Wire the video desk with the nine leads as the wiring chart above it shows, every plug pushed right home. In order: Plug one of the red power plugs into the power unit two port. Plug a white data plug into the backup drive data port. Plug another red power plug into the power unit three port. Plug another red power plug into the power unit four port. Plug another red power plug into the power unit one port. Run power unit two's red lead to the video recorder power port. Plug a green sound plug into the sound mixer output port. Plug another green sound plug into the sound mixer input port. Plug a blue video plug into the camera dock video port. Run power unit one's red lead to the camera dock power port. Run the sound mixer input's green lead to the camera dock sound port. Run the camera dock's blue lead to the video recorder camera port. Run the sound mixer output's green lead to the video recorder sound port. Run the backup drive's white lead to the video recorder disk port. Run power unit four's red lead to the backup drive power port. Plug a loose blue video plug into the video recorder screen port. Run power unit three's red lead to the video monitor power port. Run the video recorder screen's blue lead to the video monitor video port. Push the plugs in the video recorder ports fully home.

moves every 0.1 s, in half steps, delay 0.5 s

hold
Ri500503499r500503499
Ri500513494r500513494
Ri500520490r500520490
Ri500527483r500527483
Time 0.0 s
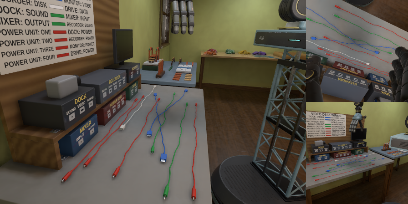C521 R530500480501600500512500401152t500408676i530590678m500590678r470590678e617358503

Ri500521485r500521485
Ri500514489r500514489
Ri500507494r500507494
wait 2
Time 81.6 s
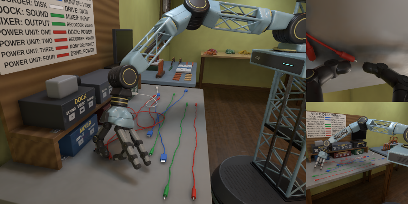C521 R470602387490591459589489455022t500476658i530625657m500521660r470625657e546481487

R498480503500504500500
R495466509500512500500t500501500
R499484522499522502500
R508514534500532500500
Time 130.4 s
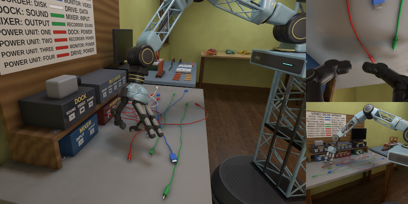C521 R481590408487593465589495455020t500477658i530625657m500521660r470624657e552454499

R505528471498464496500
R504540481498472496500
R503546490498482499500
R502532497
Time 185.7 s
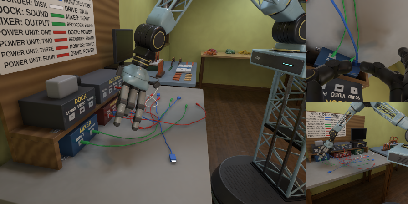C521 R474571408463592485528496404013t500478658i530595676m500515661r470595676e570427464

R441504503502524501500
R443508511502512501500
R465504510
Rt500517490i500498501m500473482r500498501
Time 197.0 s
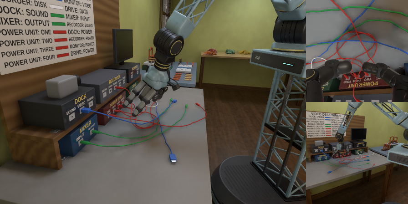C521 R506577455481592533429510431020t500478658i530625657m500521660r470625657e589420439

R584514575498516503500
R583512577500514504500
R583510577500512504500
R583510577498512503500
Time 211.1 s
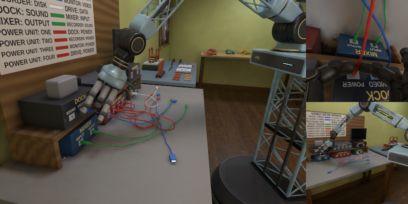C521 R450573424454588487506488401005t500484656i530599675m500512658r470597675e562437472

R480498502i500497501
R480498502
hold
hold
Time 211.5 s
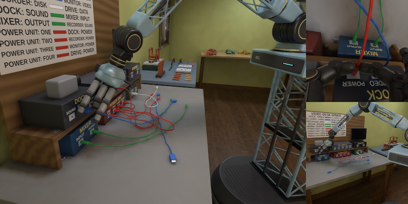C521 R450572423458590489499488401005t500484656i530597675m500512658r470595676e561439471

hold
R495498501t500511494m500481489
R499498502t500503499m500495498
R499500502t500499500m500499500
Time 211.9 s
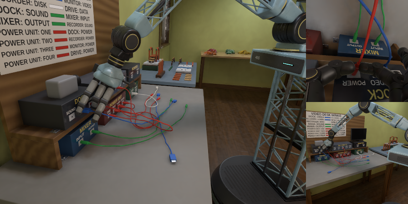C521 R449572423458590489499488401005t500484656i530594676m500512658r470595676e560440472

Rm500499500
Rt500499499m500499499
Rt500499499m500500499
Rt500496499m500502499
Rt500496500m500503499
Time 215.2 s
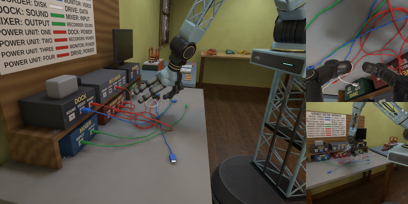C521 R518581480475591532409488461020t500477657i530624657m500520660r470624657e591419437

R574520568499538497500
R567530561499538497500
R558540552501534498500
R538552533501526498500
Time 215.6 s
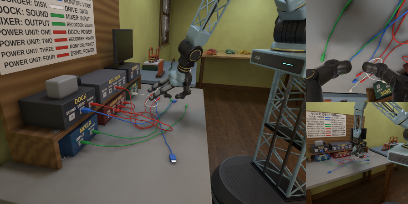C521 R533585493484591538402489484020t500477657i530624657m500520660r470624657e591420437

R519554515500518500500
R507534504498510499500
R502512501
hold
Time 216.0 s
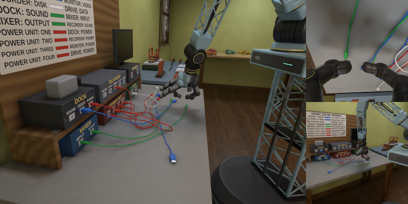C521 R549591508496592540402490514020t500477657i530624657m500520660r470624657e584423442

hold
R501514503
R504528505
R502532504
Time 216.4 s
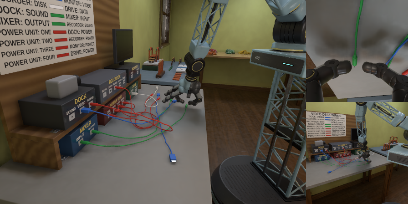C521 R552599510500592540403491523020t500477657i530624657m500520660r470624657e578430443

R501526503
R502516501
R502510501t500502500m500498500
R500510500t500504501m500495500
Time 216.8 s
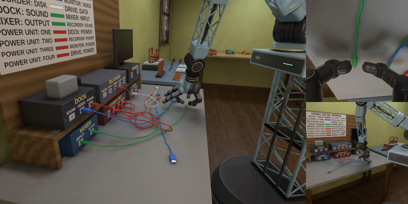C521 R552602511500592540403491523020t500477657i530624657m500520660r470624657e576432443

R497510501t500503502
Rm500495500
Rm500495500
Rt500501502m500495500
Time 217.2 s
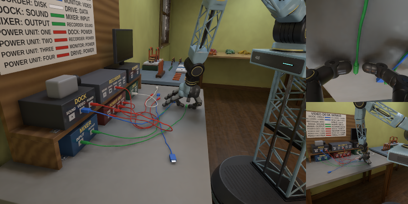C521 R553605511501592540403491523018t500479656i530624657m500520660r470624657e574435443

Rt500502502m500495500
Rm500495500
Rt500501500i500499501m500495497r500499501
Rt500508497i500496504m500484490r500495504
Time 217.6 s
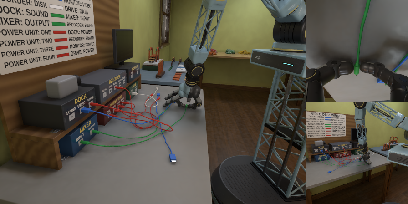C521 R553605511501592539403491522009t500482656i530624657m500514660r470624657e574435443

R497510501t500514492i500493506m500475481r500493506
Rt500516492i500492506m500473480r500492506
Rt500518491i500492506m500471479r500492506
Ri500492506r500492506
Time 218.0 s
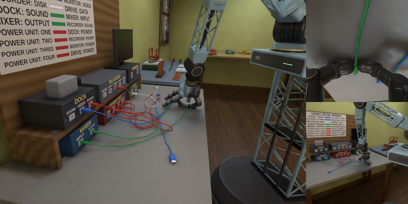C521 R553605511501592539403491523005t500482656i530624657m500511660r470624657e574435444

Ri500492506r500492505
Rr500492505
Ri500492506r500492505
Rr500492505
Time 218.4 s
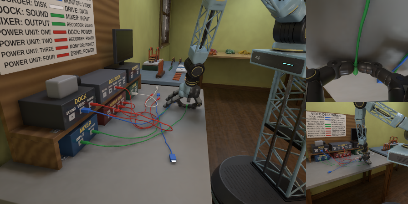C521 R553605511501592539403491523005t500483655i530619661m500511660r470615664e574435443

R497508501r500492504
R497502501i500492506r500491504
R499494502
R501484503i500492505m500471477
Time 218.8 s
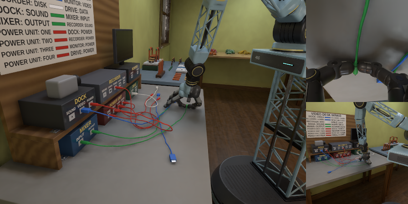C521 R553605511500592539403490523005t500483656i530617663m500511660r470606670e574435443

R502472501i500492505
R500458500t500516490i500492505m500472478r500499501
R500452500t500513492i500492505m500477483r500496502
R500466500t500509495i500492505m500481488r500493503
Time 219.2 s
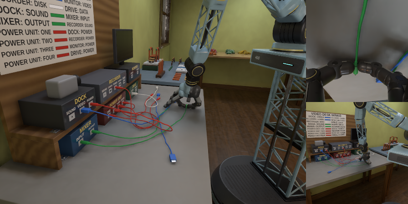C521 R552605511499592539403490523004t500483656i530615665m500511661r470597675e575435443

Rt500507496i500492504m500485490r500496502
Ri500496502r500501500
Rr500503499
R502500501i500498500r500503499
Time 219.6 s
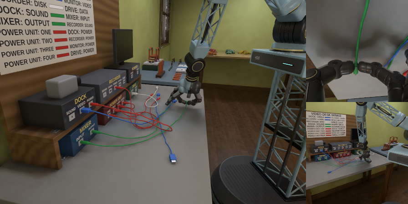C521 R552597511500592540403490522004t500483657i530604672m500511661r470594676e579427444

R501494498
R498476492500494500500
R494460474500488500500
R489456438500482500500
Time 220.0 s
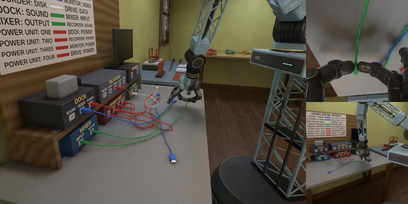C521 R552595511500592540403491523004t500483657i530597676m500511661r470592678e580426444

R484462410500478500500t500508495i500499500m500485490r500501499
R484472394501476498500
R485480390501478498500
R487488386500478500500
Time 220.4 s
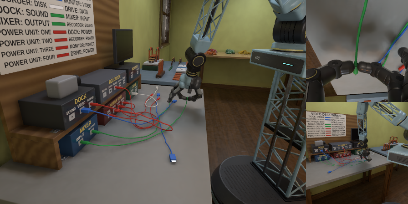C521 R552592510499592540402491520004t500483657i530595676m500511661r470593677e582424444

R489490386500478500500m500486491e549494459
R494492386498478499500e546494464
R495492387498480499500e547498462
R503494386498480499500m500485490
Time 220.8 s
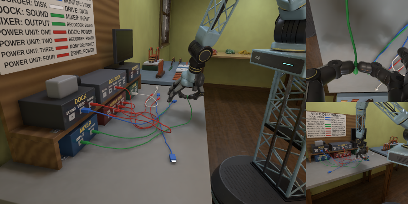C521 R548584488493592539400491502004t500483657i530594676m500511661r470594676e597417432

R508492385500478500500m500486491
R512490387500476500500
R515488389499476497500
R515488389498474499500
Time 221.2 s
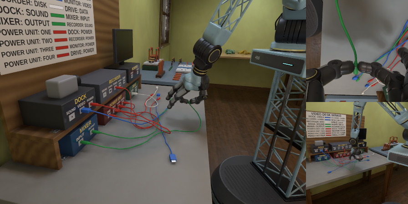C521 R546582463487592537401491487004t500483657i530594676m500511661r470594676e608416423

R514486391498472499500t500509495i500501500m500484490
R506484388498470499500t500508495i500500501m500486491
R490480393499468497500t500509495m500484490
R467480401499464497500t500511493m500481487
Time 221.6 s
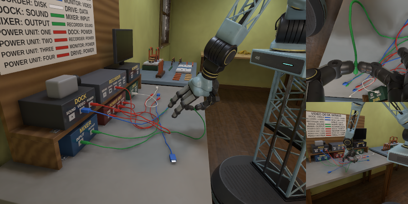C521 R548580439482592534405492470004t500483657i530594676m500511661r470594676e619416415

R445480411500462500500t500513492m500478485
R422482428500464500500t500515491m500475482
R406484442498466499500t500517489i500500499m500473479
R394486460498470499500t500518488m500471478
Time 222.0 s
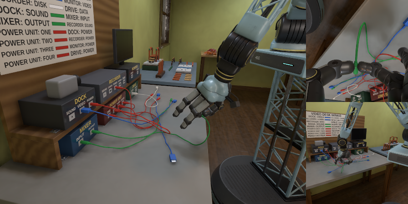C521 R549577416476593529414493450004t500483657i530595676m500511661r470594676e626415412

R391486470498472499500
R389488476498474499500t500519488i500501500m500469477
R386490481497474501500
R384490485497474501500
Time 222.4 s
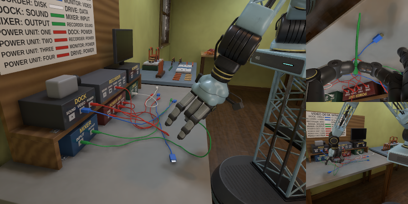C521 R536573400471593524428495431004t500483657i530594677m500511661r470594676e623417412

R386490486497476501500
R386492490497478501500
R386494495499478502500
R385496496499476502500
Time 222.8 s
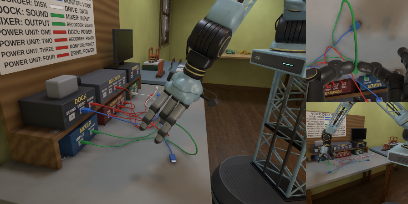C521 R510571393468593517445496416004t500483657i530595676m500511661r470594676e604423420

R385498499498476499500
R383498503498478499500
R389500508499480502500
R411506511499486502500
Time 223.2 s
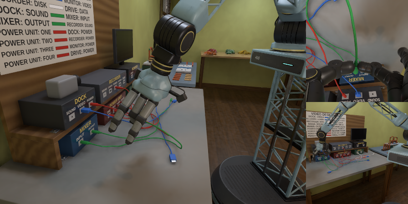C521 R489569390466593511458496409004t500484657i530595676m500511662r470594676e592429426

R436508512
R467506509
R490502501t500517489i500499500m500472479r500499501
Rt500515491i500498501m500476483r500498501
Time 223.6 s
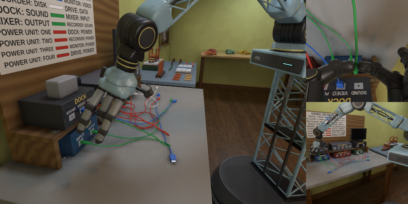C521 R465568390466594506474497404004t500484657i530595676m500511662r470594676e576441435

Rt500511493i500496502m500481487r500496502
R500500500499498502500t500509495i500498501m500484490r500498501
R502498501i500500499r500500499
Ri500502499r500502499
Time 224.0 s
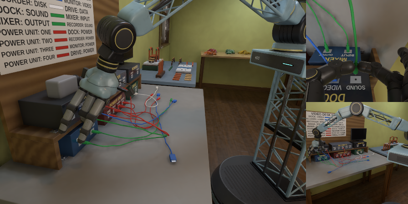C521 R453570392466594505478497403004t500484657i530595676m500511662r470594676e567452439

R494500503
R479502504499500502500
R474504506
R475502507
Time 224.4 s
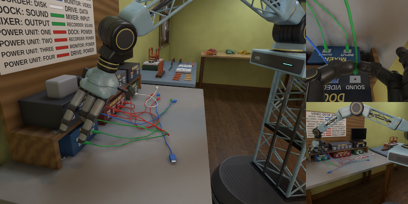C521 R454570392464593504479496402004t500483658i530591677m500510662r470591678e568451439

R481500505
R484498504499500502500
R486498504
R486498504
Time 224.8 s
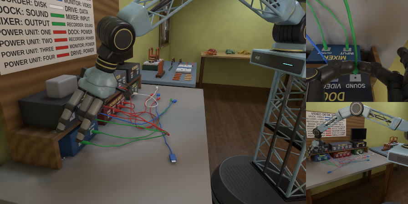C521 R450570393464593503479495402004t500483658i530594677m500510662r470594677e566454440

R487500502
R489496503t500511493i500501500m500483489r500501500
R490496501t500513492m500480487
R495496501t500514491m500477484
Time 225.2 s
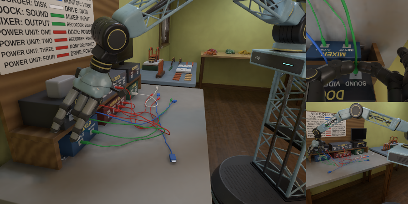C521 R447570393463593503479495402004t500483658i530594677m500510662r470594677e565457441

Rt500516490m500474482
Rt500518488m500472479
Rt500520486m500469476
hold
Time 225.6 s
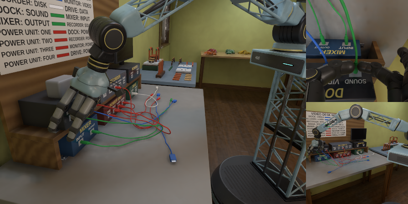C521 R445570393464593503479495402004t500483658i530594676m500510662r470594677e564459441

hold
hold
hold
hold
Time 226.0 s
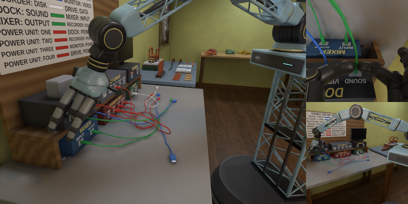C521 R445570393464593503479495402004t500483658i530595677m500510662r470595677e564459441

R497498501t500511493m500481488
R499500502t500501499m500498499
Rt500499500m500501500
hold
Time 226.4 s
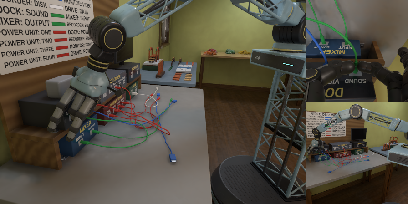C521 R445570393464593503479495402004t500483658i530595677m500511662r470595677e564459441

Rt500499500m500501500
R500500500t500498500m500501500
Rt500495500m500505500
Rt500494500i500515492m500508499r500515492
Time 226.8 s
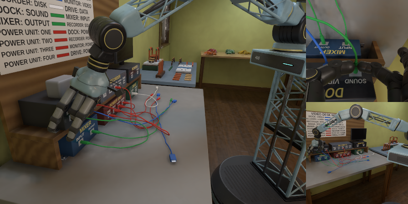C521 R445570393463593503479495402004t500483658i530595677m500511662r470595677e564458441

Rt500496500i500520488r500520488
R503498499t500499500i500520487m500504499r500520487
Rt500501500i500516489m500501499r500515489
Ri500511492r500511492
